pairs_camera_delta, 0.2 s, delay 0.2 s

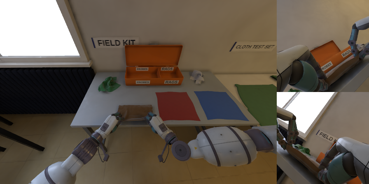R 63 185 653, -37 3 93, -35 -93 -11, 0, tips 23 56 151, 30 71 154, 6 66 152. L -111 180 653, 37 1 93, -33 94 12, 0, tips 19 -49 154, 27 -62 155, 5 -61 155. Base. Head 0 45. Camera 1448, 0 -71 -71

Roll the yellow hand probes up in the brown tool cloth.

R: position x=+0 y=+1 z=+0 rotation rx=+0.5 ry=-0.4 rz=+0.4 thumb thumb_x=+1 thumb_y=+21 thumb_z=-10 index index_x=-1 index_y=-18 index_z=-8 middle middle_x=+1 middle_y=-4 middle_z=-3 | L: position x=+0 y=+1 z=+0 rotation rx=+0.5 ry=+0.2 rz=-0.2 thumb thumb_x=+6 thumb_y=-31 thumb_z=-12 index index_x=+1 index_y=+19 index_z=-8 middle middle_x=+1 middle_y=+9 middle_z=-5 | base forward=+0 left=+0 turn_left=+0.0
